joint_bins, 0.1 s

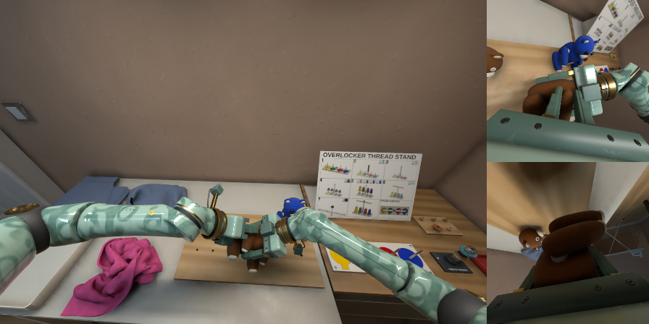R joints 37 33 -58 105 96 -59 -31, 391 5 139, 0 82 -58, -100 0 0, 74. L joints 68 39 -88 126 56 -56 -87, 395 -5 211, 32 -65 -69, -39 -75 53, 22. Torso joints 368. Base. Camera 142 4 657, 79 4 -62, 5 -100 0

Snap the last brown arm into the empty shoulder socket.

128 128 128 128 128 128 128 150 126 125 128 126 125 128 129 2 128 128 128 128
